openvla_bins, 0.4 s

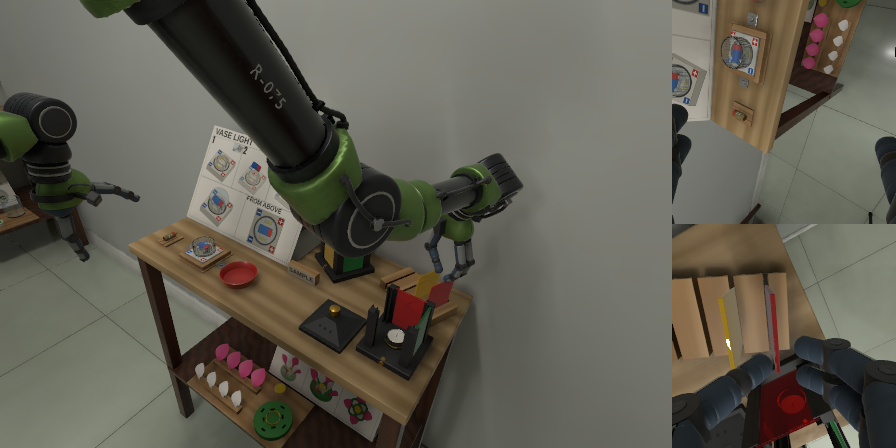R 235 100 805, 1 89 45, 57 36 -74, 16, tips 0 -17 145, 12 16 146, -12 16 146. L -469 0 768, 16 51 85, -39 82 -41, 126, tips 0 75 145, 12 -74 147, -12 -74 147. Camera 1457, 6 -85 -52

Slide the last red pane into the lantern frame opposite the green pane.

129 130 131 127 129 129 32 128 128 128 128 128 128 128 128 128 128 128 127 128 128 128 255 128 128 128 128 128 128 128 128 128
